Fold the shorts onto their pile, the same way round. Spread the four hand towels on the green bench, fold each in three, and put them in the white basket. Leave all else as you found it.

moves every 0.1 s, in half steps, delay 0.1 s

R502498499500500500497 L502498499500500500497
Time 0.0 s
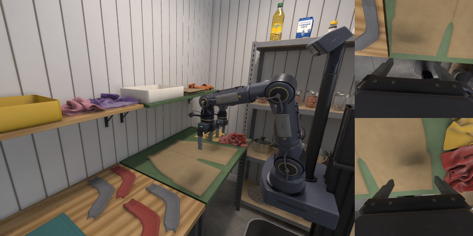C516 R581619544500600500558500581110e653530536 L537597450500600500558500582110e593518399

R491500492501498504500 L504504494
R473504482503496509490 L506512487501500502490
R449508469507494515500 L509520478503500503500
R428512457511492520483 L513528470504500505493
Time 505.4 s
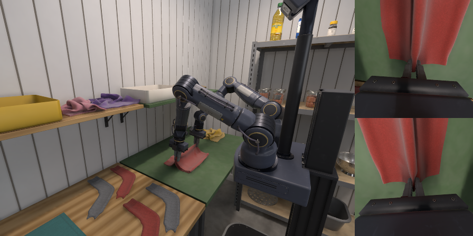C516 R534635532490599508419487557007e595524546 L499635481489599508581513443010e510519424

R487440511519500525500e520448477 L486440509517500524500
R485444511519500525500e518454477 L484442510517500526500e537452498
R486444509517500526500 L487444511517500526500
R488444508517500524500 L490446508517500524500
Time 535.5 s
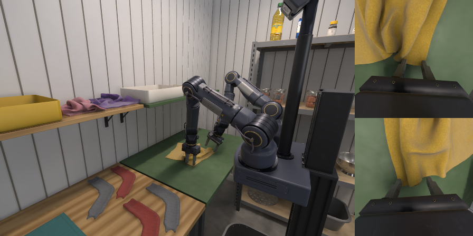C516 R562644537473593525431463562067e597516543 L521647489500600500581500442039e520522447

R501504497 L499504498
R501504497 L501504497
R501504497 L501504497
R500504500 L501504497
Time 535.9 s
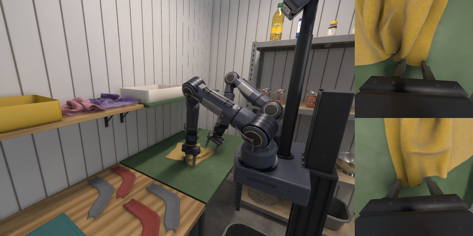C516 R562645537473593525430463562066e596517543 L521648489500600501581500442039e520523448

hold
L501504497
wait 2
R501502497 L499504498500500500493
R503502495 L497504499
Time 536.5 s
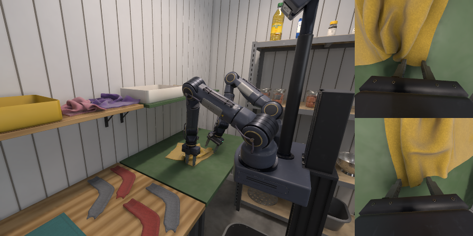C516 R562645537473593524430464562066e596517543 L521649489500600501581500442039e520523448

R506502492 L496504501500500500490
R509502490 L496502501
R513502487 L494502502
R514504485 L496504501500500500490
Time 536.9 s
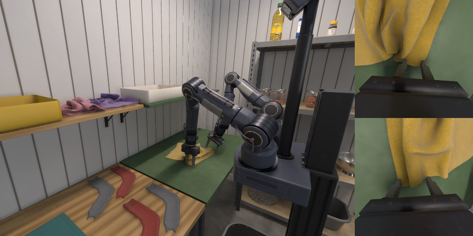C516 R563645536473593524430463562066e596517543 L521648490500600501581500442030e519523448

R514504485 L496504501500500500490
R516502484 L496502501500500500496
R516504484 L496504501500500500490
R516504484 L496504501
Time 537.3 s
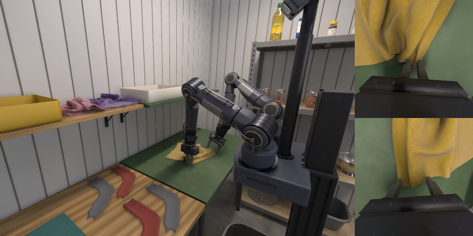C516 R565645533473593524431463562066e597518545 L519648490500600501581500442011e519524447

R517502482 L496504501500500500496
R517504482 L496504501
R516504484 L496504501
R516504484 L494504502
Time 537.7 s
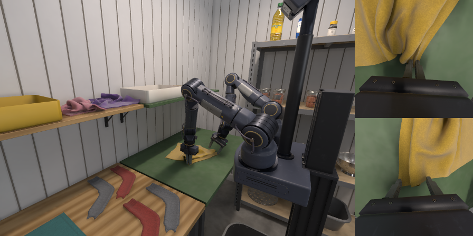C516 R568645530472593525431463562066e597519545 L519648491500600501581500442007e518525447

R514504487 L494504500
R514504487
R513504489
R512504492
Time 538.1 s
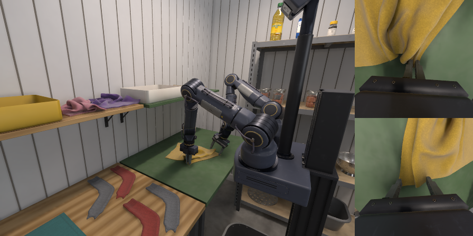C516 R570645528472593524431463562066e597520546 L518649491501600501581500442006e518525447

R511504494
R509504495
hold
hold
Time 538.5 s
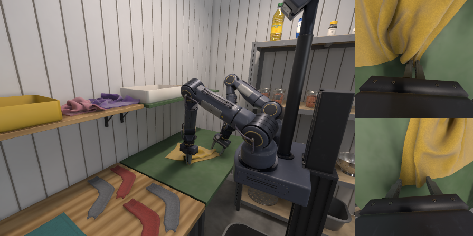C516 R571645526472593524431463562065e597521546 L519649491501600501581500442006e518525447

hold
R513506494496502495491
R518510492492504488472
R522512490485506480500
R524514490478506474490
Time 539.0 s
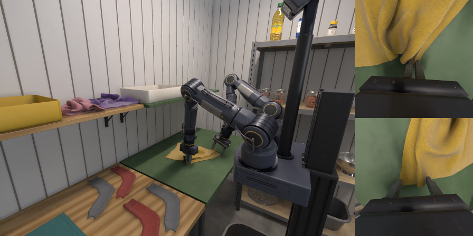C516 R573646525478595521430470565058e596519544 L518649491501600501581500442006e518525447

R516510492477506474490
R512510492477508476493e430464405
R506512492480508484500e396480362
R500506500485506488500e386498330
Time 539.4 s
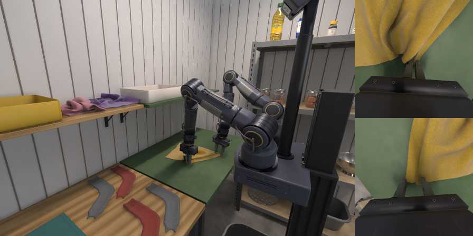C516 R576648524494600507430491571038e589513534 L518648491501600501581500442006e518525447

R504504501492504488500
R503506501
R504506501499500496500 L499502498498500501490
hold
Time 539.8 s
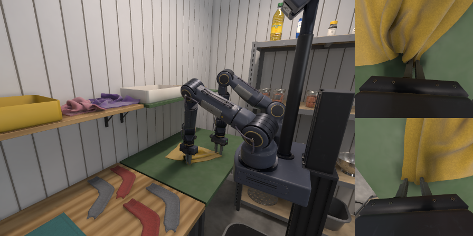C516 R575647524500600501432499574031e573512508 L518648491501600501581500442006e518525447

hold
L501504497
R506508498500500500503
hold
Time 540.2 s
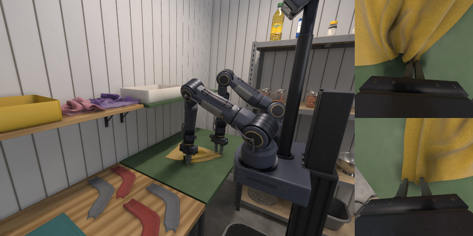C516 R575647524500600500432500573030e573512509 L518648491500600501581500442004e518525447

hold
hold
hold
R504506501
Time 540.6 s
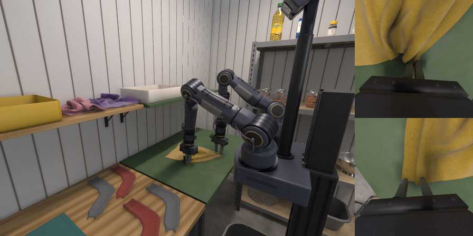C516 R575647524499600500432499573033e574512510 L518648491500600501581500442004e518525447

hold
hold
hold
R504504501
hold
R504506501
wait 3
R504506501501500497495
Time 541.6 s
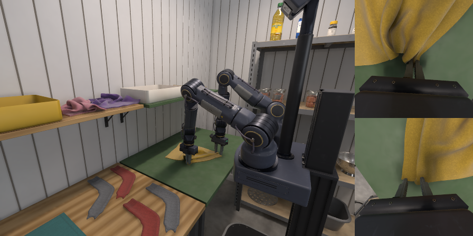C516 R575647524499600500432499573033e574512509 L518648491500600501581500442004e518525447

R503506501
R503504501499500498490
R501504504
R503506501499500498491
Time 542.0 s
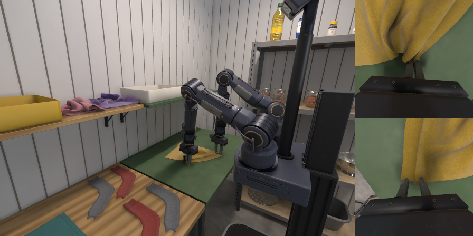C516 R575647525500600500432500573023e573512508 L518649491500600501581500442004e518525447

hold
R504504499500500500495
hold
R504506501499500498495
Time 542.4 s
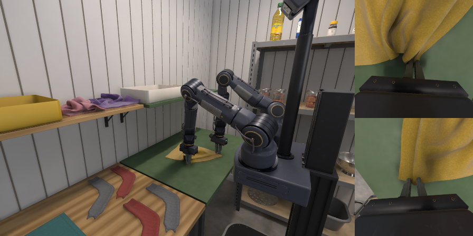C516 R574647525499600500432499573015e573512508 L518648491500600501581500442004e518525447

hold
R504506501501500497496
R503506501
hold
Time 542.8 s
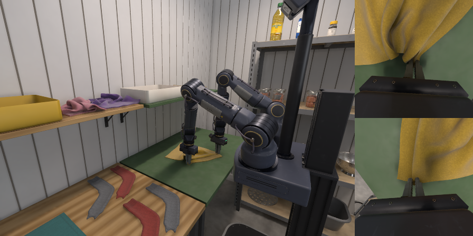C516 R574647525500600500432499573007e572512507 L518648491500600501581500442004e518525447

R503506501
hold
R503504501
hold
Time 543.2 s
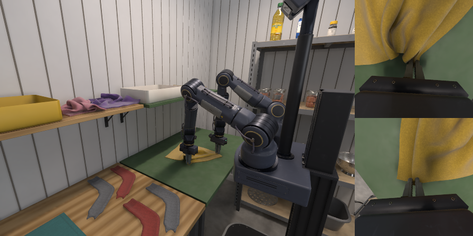C516 R574647525500600500432500573007e572513506 L518648491500600501581500442004e518525447

hold
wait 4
R501496502500500500500
R499490504
R495484510
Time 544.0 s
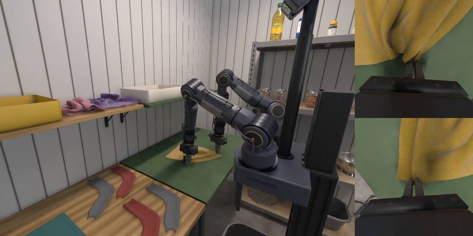C516 R574646526500600500432500573005e572513505 L518648491500600500581500442004e518525447

R491478516
R484478520
R480482523503500501500
R479486526505500503495
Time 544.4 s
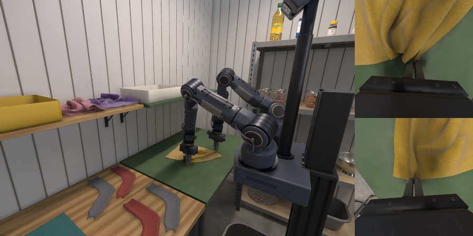C516 R571642529500600500432500573004e571511500 L518648491500600500581500442004e518525447

R480488523506500504519
R486492515
R494492508501502502530
R499484503
